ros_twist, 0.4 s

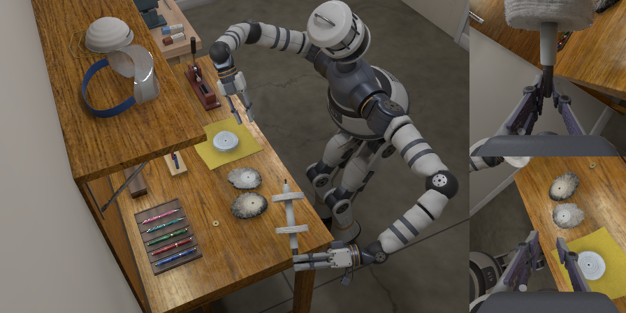R 458 12 1012, -11 50 -86, 86 -39 -34, 31. L 503 489 843, 95 -32 -5, -22 -52 -83, 14. Camera 867 1054 2057, -22 -63 -74, -92 39 -6

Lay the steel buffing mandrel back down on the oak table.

right_twist: {linear: {x: 0.000, y: 0.000, z: 0.000}, angular: {x: 0.00, y: 0.00, z: 0.00}}
right_gripper: {position: 0.031}
left_twist: {linear: {x: 0.000, y: -0.020, z: -0.092}, angular: {x: 0.00, y: 0.00, z: 0.00}}
left_gripper: {position: 0.000}
